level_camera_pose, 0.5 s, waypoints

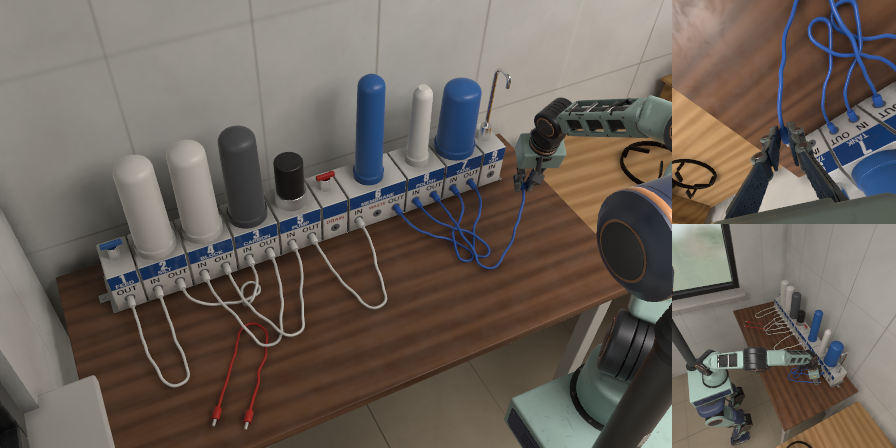R 449 1178 1212, 0 96 30, -100 0 -1, 14. Base. Camera 1298, -1 74 68, 100 1 0
R612794553500596530400500499014 B500500500

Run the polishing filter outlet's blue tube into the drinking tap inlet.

R607805566488595528408501460000
